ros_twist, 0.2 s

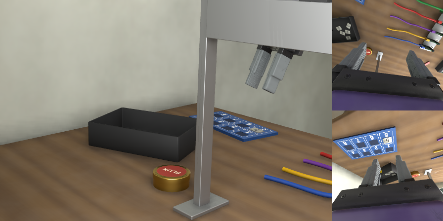R 393 -124 901, 40 -13 -91, 29 96 -1, 38. L 546 17 1072, 0 0 -100, 0 100 0, 94. Camera 1216 342 1093, -73 -63 -26, -66 75 2

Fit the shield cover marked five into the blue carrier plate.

right_twist: {linear: {x: -0.002, y: 0.000, z: 0.004}, angular: {x: 0.00, y: 0.00, z: 0.00}}
right_gripper: {position: 0.038}
left_twist: {linear: {x: 0.000, y: 0.000, z: 0.000}, angular: {x: 0.00, y: 0.00, z: 0.00}}
left_gripper: {position: 0.094}
